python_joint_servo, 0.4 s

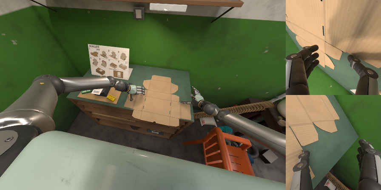R joints 45 58 -84 90 4 -13 113, 663 -276 864, 78 32 -54, 62 -45 64, 126, tips 0 -75 145, 23 74 147, 0 74 147, -23 74 147. L joints 66 46 -99 88 -23 -6 39, 626 151 843, 42 -48 -77, -1 85 -53, 78, tips 0 48 145, 23 -47 147, 0 -47 147, -23 -47 147. Torso joints 816. Base. Head 11 54. Camera 126 14 1532, 57 12 -81, 20 -98 0
right.servo_j([0.790, 1.012, -1.469, 1.573, 0.075, -0.226, 1.972])
right.gripper.move(0.126)
right.move_thumb(0.000, -0.075, 0.145)
right.move_index(0.023, 0.074, 0.147)
right.move_middle(0.000, 0.074, 0.147)
right.move_ring(-0.023, 0.074, 0.147)
left.servo_j([1.146, 0.808, -1.731, 1.531, -0.403, -0.104, 0.680])
left.gripper.move(0.078)
left.move_thumb(0.000, 0.048, 0.145)
left.move_index(0.023, -0.047, 0.147)
left.move_middle(0.000, -0.047, 0.147)
left.move_ring(-0.023, -0.047, 0.147)
torso.move(0.816)
base.move(0.000, 0.000, 0.000)
head.move(0.200, 0.949)

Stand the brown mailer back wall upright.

right.servo_j([0.721, 1.100, -1.472, 1.709, 0.143, -0.267, 1.937])
right.move_thumb(0.000, -0.078, 0.143)
left.servo_j([1.117, 0.864, -1.730, 1.640, -0.385, -0.162, 0.681])
left.gripper.move(0.081)
left.move_thumb(0.000, 0.051, 0.145)
left.move_index(0.023, -0.048, 0.147)
left.move_middle(0.000, -0.048, 0.147)
left.move_ring(-0.023, -0.048, 0.147)
